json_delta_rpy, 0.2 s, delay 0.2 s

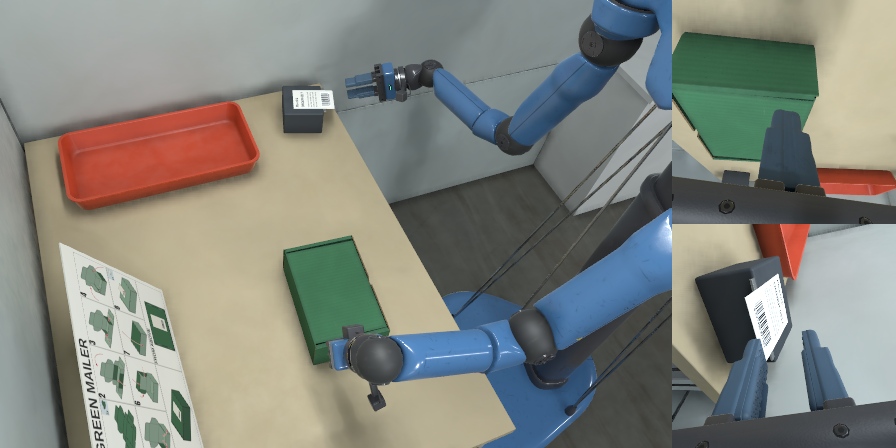R 490 -586 896, 97 -2 -24, 24 -1 97, 31. L 612 195 927, 13 -52 -85, 99 14 7, 0. Base. Camera 770 683 1996, -14 -58 -80, -99 11 8

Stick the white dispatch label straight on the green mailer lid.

{"right": {"position": {"x": 12.8, "y": -0.6, "z": -10.7}, "rotation": {"roll": -0.2, "pitch": -2.6, "yaw": -0.4}, "grip": 0.25}}
